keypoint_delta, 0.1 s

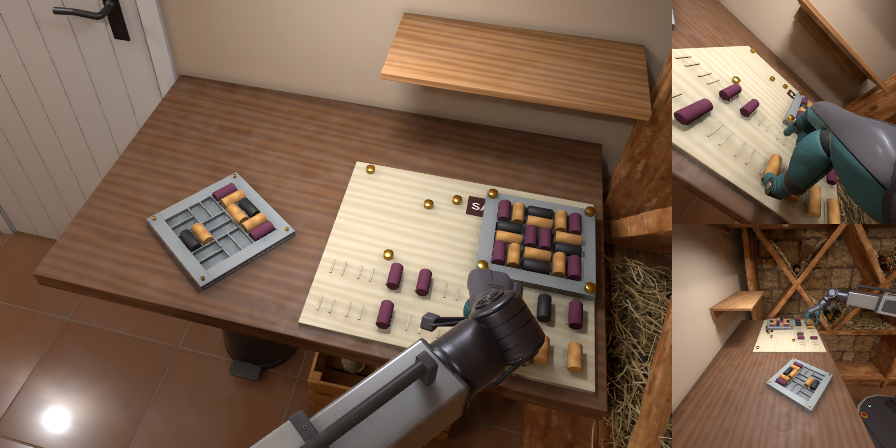R 207 798 507, 1 99 12, 21 -12 97, 38, tips 15 8 122, 15 87 123, 6 36 86, -9 32 79, -18 32 70. Base. Camera 1725, 0 75 66, 100 0 0

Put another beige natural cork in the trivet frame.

R514508493502500507505500497t500500500i500500500m500500499r500500499l500500501 B500500500
